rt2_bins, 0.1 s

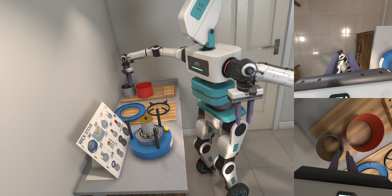R 404 -699 141, 0 0 -100, -29 96 0, 25. L 221 420 257, 0 0 -100, 92 -39 0, 37. Base. Camera 836 951 829, -29 -84 -45, -90 40 -18

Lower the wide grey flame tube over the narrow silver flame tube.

0 128 128 126 128 128 128 206 128 128 128 128 128 128 182 128 128 128
